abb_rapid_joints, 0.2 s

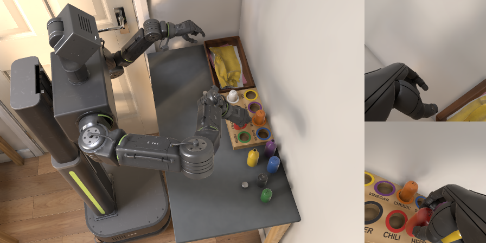R joints 101 32 -118 108 47 -67 115, 566 -105 107, 11 13 -99, 94 -34 6, 28, tips 12 17 104, 20 57 105, 5 59 105, -8 36 47, -18 35 43. L joints 4 23 8 137 18 -65 11, 508 267 196, 61 -2 -79, -79 3 -62, 17, tips 12 -19 105, 13 -61 106, 5 -36 62, -8 -34 55, -18 -33 50. Torso joints 692. Base. Camera 257 -789 1311, 7 52 -85, 97 -23 -6
T_ROB_R: MoveAbsJ [101.1,32.2,-118.3,107.7,46.9,-67.1,114.6], vmax, fine, tool0;
T_ROB_R: g_MoveTo 27.8;
T_ROB_R: Set_thumb [12.2,17.4,104.4];
T_ROB_R: Set_index [20.2,56.5,104.8];
T_ROB_R: Set_middle [5.4,59.0,105.2];
T_ROB_R: Set_ring [-8.4,35.9,46.9];
T_ROB_R: Set_little [-18.3,35.3,42.8];
T_ROB_L: MoveAbsJ [3.6,22.5,8.2,137.2,18.5,-65.3,10.5], vmax, fine, tool0;
T_ROB_L: g_MoveTo 17.3;
T_ROB_L: Set_thumb [12.3,-18.6,104.9];
T_ROB_L: Set_index [12.6,-60.6,105.6];
T_ROB_L: Set_middle [5.5,-36.3,62.4];
T_ROB_L: Set_ring [-8.4,-34.0,55.3];
T_ROB_L: Set_little [-18.1,-32.8,49.5];
Set_torso [692.3];
Set_base [0.0,0.0,0.0];

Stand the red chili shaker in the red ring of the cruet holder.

T_ROB_R: MoveAbsJ [98.3,27.3,-117.5,101.9,46.2,-65.7,114.2], vmax, fine, tool0;
T_ROB_R: g_MoveTo 12.8;
T_ROB_R: Set_thumb [13.2,32.5,101.1];
T_ROB_R: Set_index [19.2,49.8,102.9];
T_ROB_R: Set_middle [5.1,50.2,102.3];
T_ROB_R: Set_ring [-8.6,35.8,46.7];
T_ROB_R: Set_little [-17.8,35.0,42.7];
T_ROB_L: MoveAbsJ [3.5,22.6,8.2,137.2,18.6,-65.2,10.5], vmax, fine, tool0;
T_ROB_L: g_MoveTo 17.4;
T_ROB_L: Set_thumb [12.5,-19.0,105.0];
T_ROB_L: Set_index [12.3,-61.6,106.1];
T_ROB_L: Set_middle [5.4,-36.3,61.8];
T_ROB_L: Set_ring [-8.4,-34.0,54.7];
T_ROB_L: Set_little [-17.7,-32.9,48.9];
Set_base [0.2,-0.1,0.0];
